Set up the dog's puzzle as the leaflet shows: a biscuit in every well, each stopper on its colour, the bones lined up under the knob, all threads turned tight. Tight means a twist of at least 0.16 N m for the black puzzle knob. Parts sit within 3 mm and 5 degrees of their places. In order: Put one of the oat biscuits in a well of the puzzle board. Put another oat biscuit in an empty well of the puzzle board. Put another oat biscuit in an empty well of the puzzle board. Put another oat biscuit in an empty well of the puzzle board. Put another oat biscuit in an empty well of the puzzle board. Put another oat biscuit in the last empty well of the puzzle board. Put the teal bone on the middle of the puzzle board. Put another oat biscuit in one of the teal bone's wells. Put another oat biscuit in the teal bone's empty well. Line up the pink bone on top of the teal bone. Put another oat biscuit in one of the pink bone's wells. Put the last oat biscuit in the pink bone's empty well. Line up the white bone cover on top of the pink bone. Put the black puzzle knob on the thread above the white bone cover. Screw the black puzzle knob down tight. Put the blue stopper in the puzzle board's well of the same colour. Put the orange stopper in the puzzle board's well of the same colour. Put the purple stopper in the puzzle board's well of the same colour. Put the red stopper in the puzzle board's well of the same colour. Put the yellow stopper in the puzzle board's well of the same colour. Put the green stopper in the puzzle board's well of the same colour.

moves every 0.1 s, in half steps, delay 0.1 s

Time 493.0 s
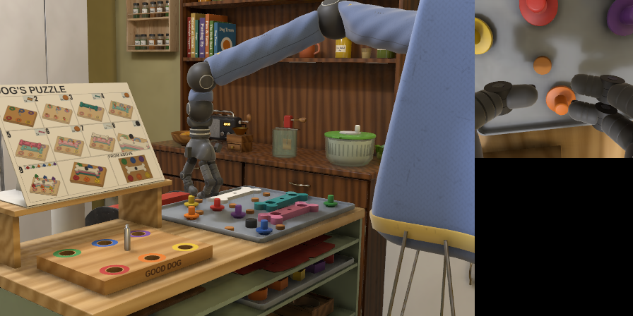C509 R472599685500600499568499427032t500472658i515526660m485527660e572465688

R499514516503494500500e492524500
R500502503
hold
hold
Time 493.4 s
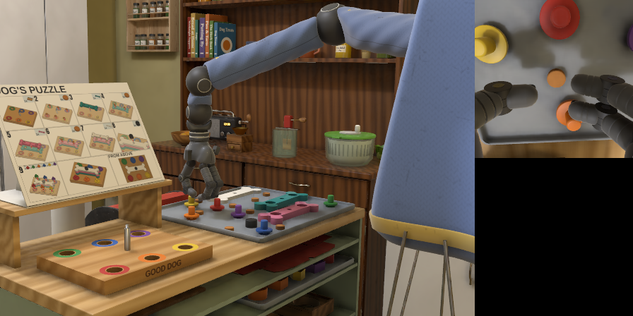C509 R472601688500600500570500429032t500472658i515526660m485527660e572467688

hold
hold
R500514494
R500530494
R501540496
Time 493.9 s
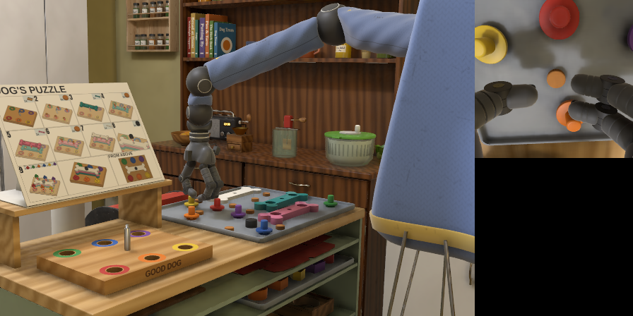C509 R472603687500600500570500429032t500472658i515526660m485527660e571469688

R500538497
R501532496
R501526496t500505500i500496500m500496500
R500512497t500506500i500495500
